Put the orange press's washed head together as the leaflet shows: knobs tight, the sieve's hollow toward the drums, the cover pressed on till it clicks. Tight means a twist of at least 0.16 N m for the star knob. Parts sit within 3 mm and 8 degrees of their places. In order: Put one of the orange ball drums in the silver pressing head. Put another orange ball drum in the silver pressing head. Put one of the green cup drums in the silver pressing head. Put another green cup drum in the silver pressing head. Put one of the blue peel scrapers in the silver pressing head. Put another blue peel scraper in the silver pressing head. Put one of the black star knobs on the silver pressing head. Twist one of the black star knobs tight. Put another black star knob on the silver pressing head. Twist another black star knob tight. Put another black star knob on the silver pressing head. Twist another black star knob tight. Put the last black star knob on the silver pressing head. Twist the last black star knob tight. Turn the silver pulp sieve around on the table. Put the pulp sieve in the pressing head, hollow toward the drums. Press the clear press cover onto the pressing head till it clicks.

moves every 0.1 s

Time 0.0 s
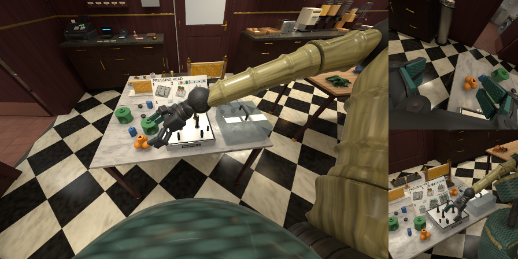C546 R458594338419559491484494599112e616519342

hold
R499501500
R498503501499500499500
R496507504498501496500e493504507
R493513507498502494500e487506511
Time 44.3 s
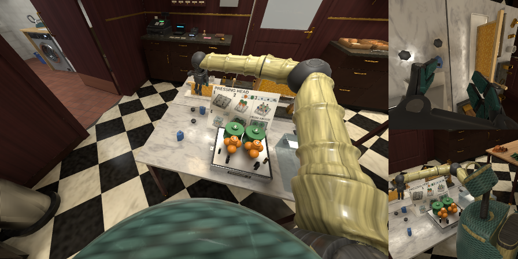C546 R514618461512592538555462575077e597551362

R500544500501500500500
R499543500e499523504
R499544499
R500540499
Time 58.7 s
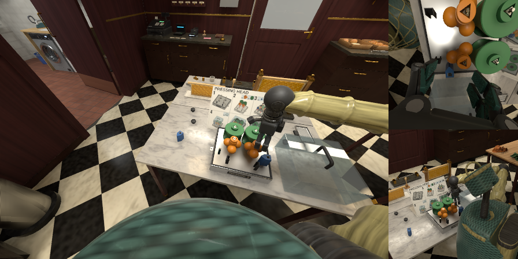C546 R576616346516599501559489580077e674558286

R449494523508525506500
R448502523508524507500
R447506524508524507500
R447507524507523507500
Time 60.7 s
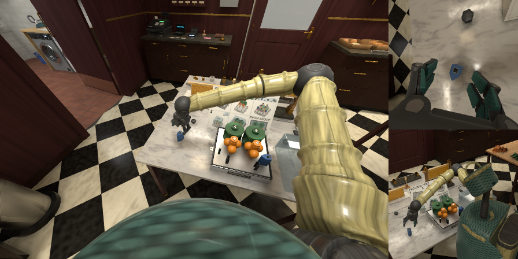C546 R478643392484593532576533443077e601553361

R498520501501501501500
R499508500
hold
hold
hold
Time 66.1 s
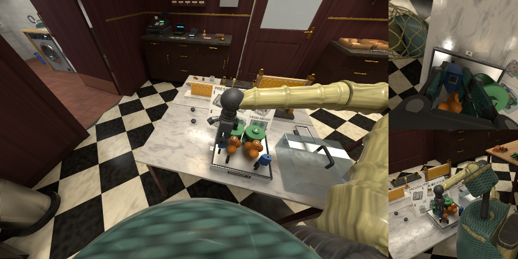C546 R535625354500600500527500596032e649550326

R500506500
R500511499499500500500
R500513499
R499514499e499509503
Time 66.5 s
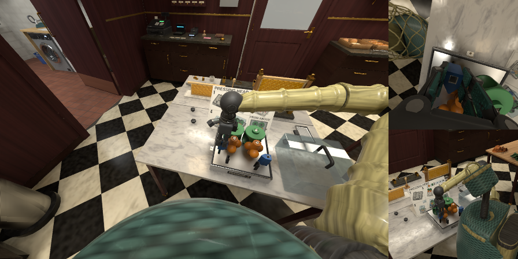C546 R535629354500600499527501596032e649552327

R499516499e500510503
R500518500e498508503
R500521500e498510503
R499522500
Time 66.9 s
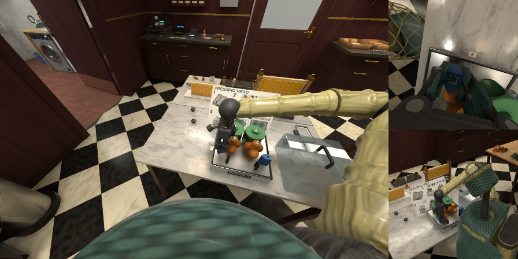C546 R535638354500600499527501596032e649556328

R500519500
R500513500
R499506500
hold
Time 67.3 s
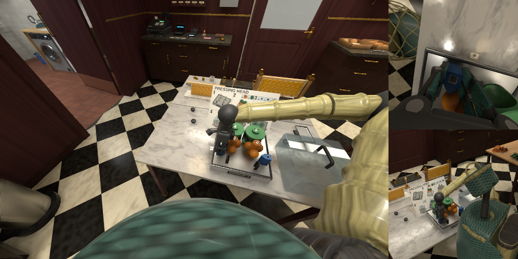C546 R535643354500600500527500596032e648558330

hold
R500503500500500500514
hold
hold
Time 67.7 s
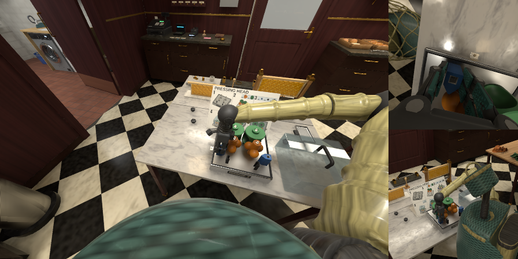C546 R535644354500600500527500596045e648559329

hold
R499491499
R499477499
R496470510501501500536
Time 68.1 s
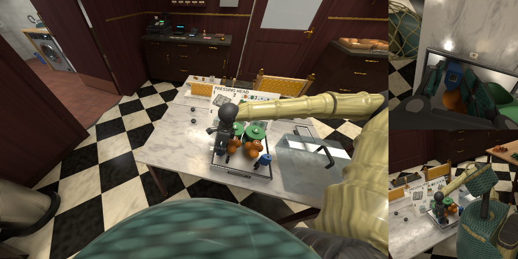C546 R535640354500600500527500596046e648556328

R490472528504502501500e492488506
R485479542505503501500e487493513
R483488550505504501500
R482494553506505502500
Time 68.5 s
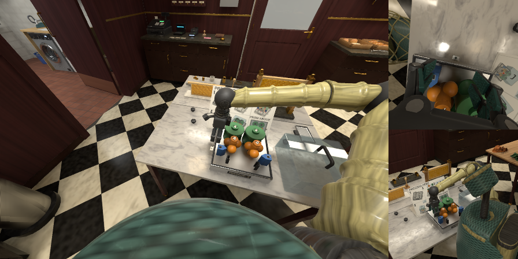C546 R529630371499600506532495595082e643552334

R481496554507505502500
R481497555507504502500e477500520
R481497554506504502500e478502519
R481497555507504503500e477501518
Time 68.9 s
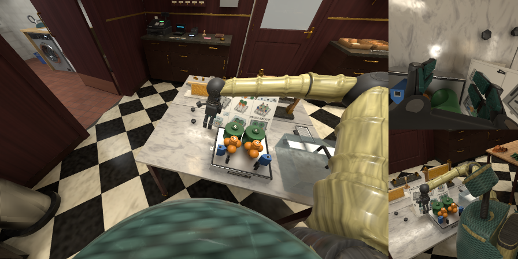C546 R521629395497599514538488592082e632552342

R482498554507504503500e477500517
R482498554507504502500e475502518
R481497554507504502500e474503518
R481497554507504503500e474504517
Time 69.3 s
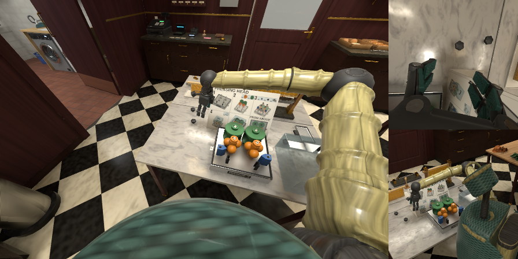C546 R514628419495597523544482588082e621552351

R481498554507504503500e474505516
R482499554507504503500
R482500553507504503500
R482506551507504503500
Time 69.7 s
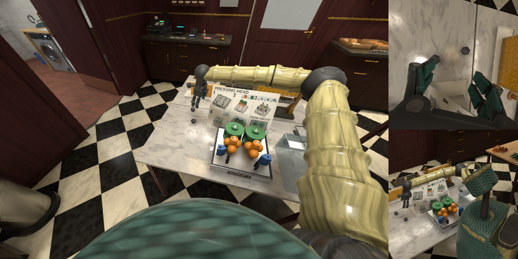C546 R506627443492595531550476583082e608554358

R483514549506504503500
R486524543505503503500
R489533534505502502500
R492539524505502502500e484526508
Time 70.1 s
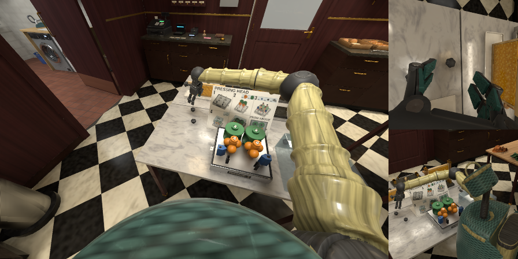C546 R500637461491592538555473579082e595561364

R494542516e488529506
R497539509e491523504
R498531504
R499521500
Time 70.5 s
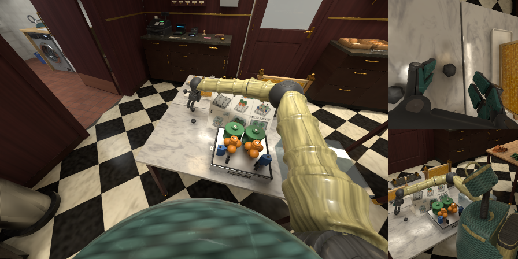C546 R498653466490591540556472578082e590571366

hold
hold
R501500500
hold
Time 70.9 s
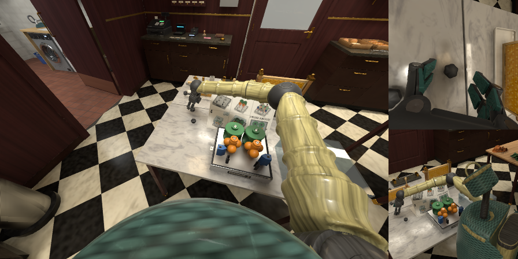C546 R498655466490591540556472578082e590572366

hold
R499502502493501498477
R499505505485501496500
R497507507480500495500
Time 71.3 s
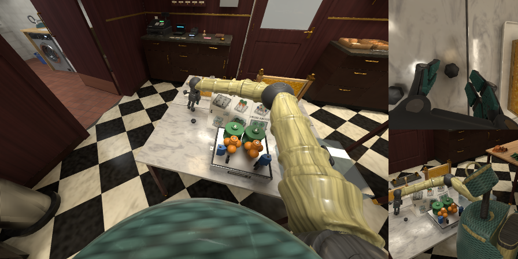C546 R498657468494596526556482581060e584573368

R497509506480500495500
R497512505482500495500
R498516504485500496500
R498516502491500498500
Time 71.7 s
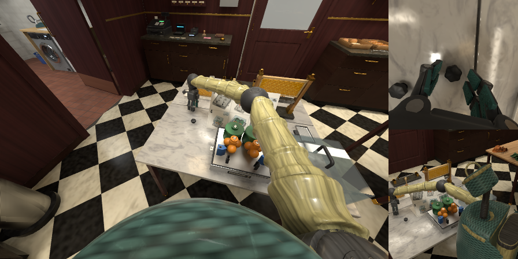C546 R498663470499600501555500583059e564580371

R499514500
R501507500
R500502500501500499500
hold
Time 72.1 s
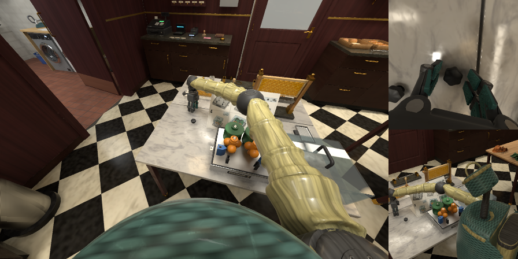C546 R497666470500600500555500583059e560583371

hold
R500499499500500500460
R500499499500500500460
R500500500500500500460
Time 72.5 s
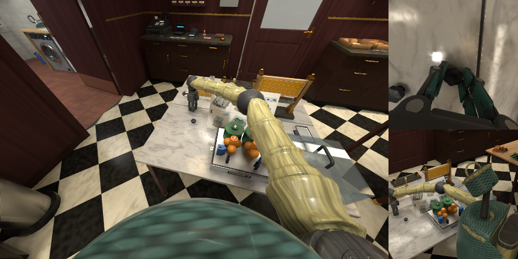C546 R497666470500600500555500583036e560582371

R500500500500500500464
R500497500
R500485500500497500500
R500471500500493500500
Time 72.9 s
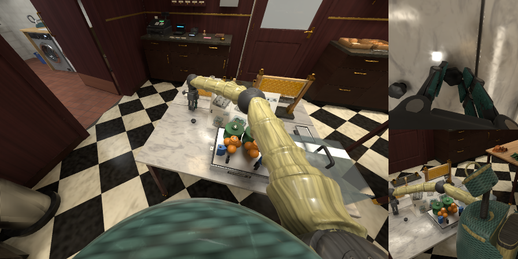C546 R497662470500600500553500585035e561581371

R500456500500488500500
R500446499500484500500
R500443499500483500500
R500444499499482500500
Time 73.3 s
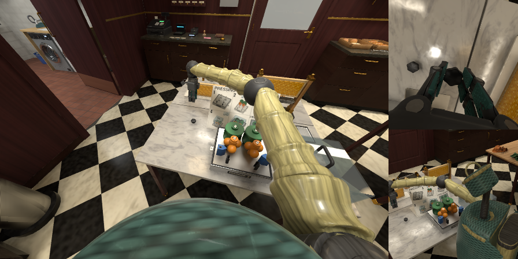C546 R497638470500600501531499595035e565569371

R501444497499480500500
R504445494500478500500
R511449486500473500500
R517456477500469500500
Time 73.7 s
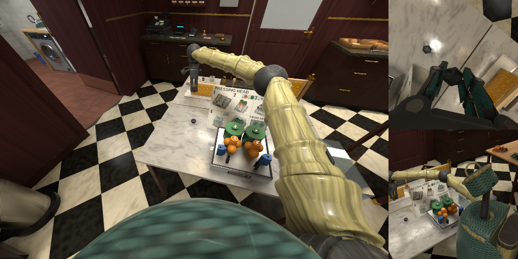C546 R501615465500600501493499600035e571557370

R522469470499467500500
R525480465499466500500
R528492461499466500500e553497485
R531500457499466500500e555504483
